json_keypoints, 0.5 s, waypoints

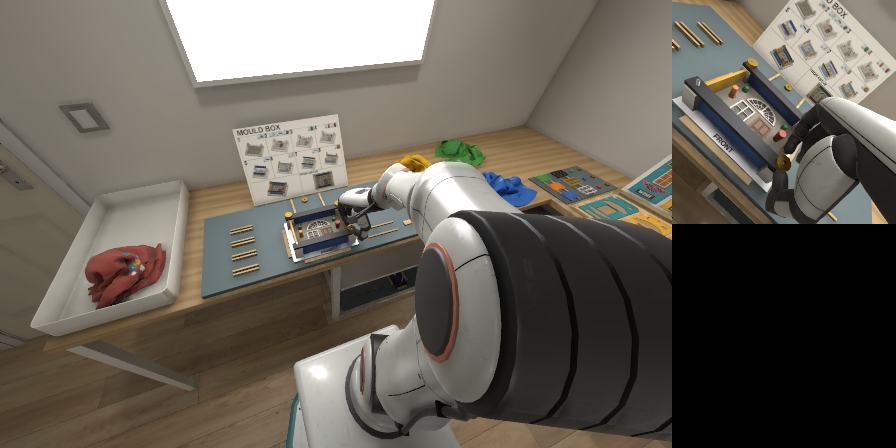R 481 -94 85, -1 -1 -100, 98 21 -1, 15, tips 25 40 154, 24 93 156, 9 62 105, -14 57 94, -31 55 85. Base. Camera 15 129 669, 64 -23 -73, -34 -94 0
{"arm": {"points": [481.6, -92.7, 204.8, 463.7, -97.7, 84.9, 498.2, -90.3, 84.6], "thumb": [24.7, 40.5, 154.4], "index": [24.3, 92.6, 156.3], "middle": [8.7, 61.5, 104.9], "ring": [-14.1, 57.3, 93.6], "little": [-30.6, 55.1, 84.7]}, "base": [0.0, 0.0, 0.000]}

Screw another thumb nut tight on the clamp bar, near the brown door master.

{"arm": {"points": [483.2, -91.7, 204.3, 471.1, -105.5, 84.4, 495.0, -79.3, 84.2], "thumb": [24.8, 40.6, 154.5], "index": [24.2, 92.1, 156.1], "middle": [8.5, 61.7, 104.9], "ring": [-14.2, 57.3, 93.3], "little": [-30.3, 55.1, 84.8]}, "base": [-0.1, 0.0, 0.000]}
